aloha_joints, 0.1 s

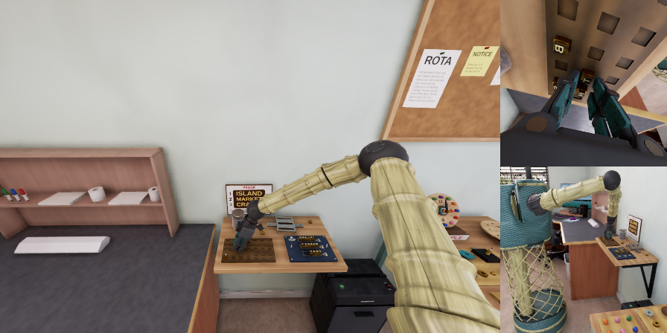R joints 114 37 40 108 -66 -31 -27, 722 -124 39, 8 36 -93, -97 25 1, 27. Torso joints 716. Base. Camera 140 -25 728, 88 -24 -41, -26 -96 0
[1.997, 0.642, 0.691, 1.885, -1.158, -0.549, -0.467, 0.24, 0.716, 0.000, 0.000, 0.000]

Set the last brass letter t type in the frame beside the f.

[2.005, 0.637, 0.680, 1.891, -1.172, -0.534, -0.446, 0.08, 0.716, 0.000, 0.000, 0.000]
